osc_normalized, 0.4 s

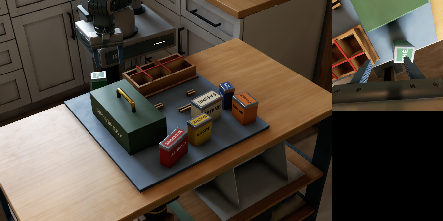R 360 -172 142, 0 0 -100, -26 -97 0, 71. Base. Camera 1726 -684 1015, -70 38 -60, 49 87 -3

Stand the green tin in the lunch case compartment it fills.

[-0.073, -0.223, -0.063, 0.006, 0.010, -0.140, -0.29, 0.000, 0.000, 0.000]
